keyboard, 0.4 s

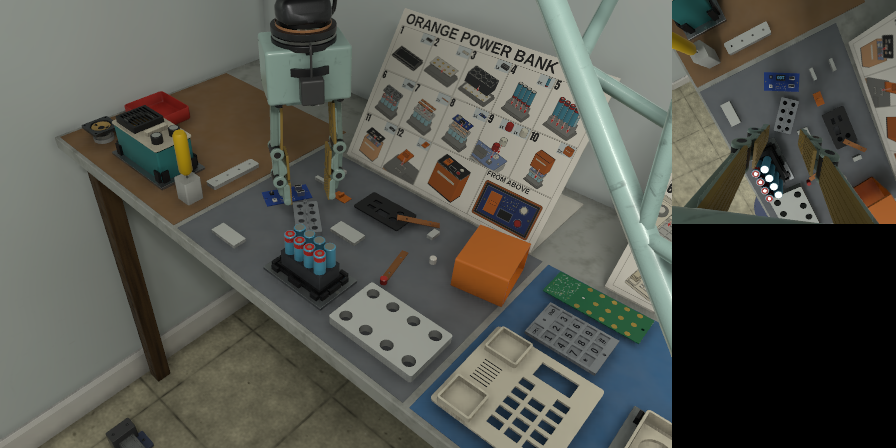R -37 546 761, 1 100 -3, 97 0 23, 58. Camera 643, 1 64 77, 100 -1 0

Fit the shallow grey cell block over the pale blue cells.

> a2 f34 w19 e4
